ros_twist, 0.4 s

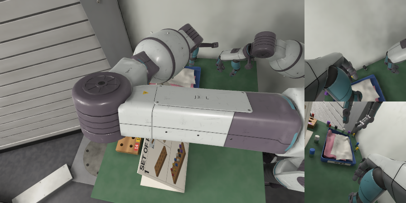R 443 -101 87, 0 -1 -100, 100 9 0, 36, tips 21 29 154, 30 86 154, 6 86 154. L 566 36 208, -1 0 -100, -70 71 1, 36, tips 21 -30 153, 30 -86 154, 6 -87 154. Base. Camera 122 564 945, 47 -27 -84, -68 -72 -14

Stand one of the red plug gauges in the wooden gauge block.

right_twist: {linear: {x: 0.000, y: 0.000, z: 0.000}, angular: {x: 0.00, y: 0.00, z: 0.00}}
right_gripper: {position: 0.036}
right_thumb: {thumb_x: 0.000, thumb_y: 0.000, thumb_z: 0.000}
right_index: {index_x: 0.000, index_y: 0.000, index_z: 0.000}
right_middle: {middle_x: 0.000, middle_y: 0.000, middle_z: 0.000}
left_twist: {linear: {x: 0.030, y: 0.020, z: -0.001}, angular: {x: 0.00, y: 0.00, z: 0.00}}
left_gripper: {position: 0.034}
left_thumb: {thumb_x: 0.000, thumb_y: -0.002, thumb_z: 0.000}
left_index: {index_x: 0.000, index_y: 0.000, index_z: 0.000}
left_middle: {middle_x: 0.000, middle_y: 0.000, middle_z: 0.000}
cmd_vel: {linear: {x: 0.000, y: 0.000}, angular: {z: 0.000}}
